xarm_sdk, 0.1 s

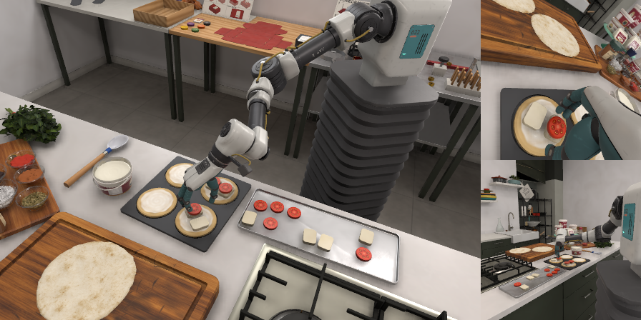R 341 -743 61, 0 0 -100, 20 -98 1, 51, tips 15 14 124, 24 79 125, 6 79 125, -10 40 63, -22 40 57. Base. Camera 977 -815 758, -74 21 -64, 22 97 6
arm.set_servo_cartesian([340.6, -743.4, 61.4, 179.7, -0.1, 11.7])
arm.set_gripper_position(448)
arm.move_thumb(14.8, 13.5, 124.4)
arm.move_index(23.7, 78.9, 125.2)
arm.move_middle(6.3, 79.4, 125.3)
arm.move_ring(-10.2, 40.5, 63.0)
arm.move_little(-21.9, 40.5, 57.0)
base.move(0.0, 0.0, 0.0)

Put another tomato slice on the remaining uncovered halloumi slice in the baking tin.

arm.set_servo_cartesian([362.3, -699.8, 65.4, 179.8, 0.1, 8.4])
arm.set_gripper_position(456)
arm.move_thumb(15.0, 12.8, 124.4)
arm.move_index(23.6, 79.0, 125.2)
arm.move_middle(6.3, 79.5, 125.3)
arm.move_ring(-10.2, 40.0, 65.4)
arm.move_little(-21.7, 40.5, 57.3)
base.move(0.0, 0.1, 0.0)
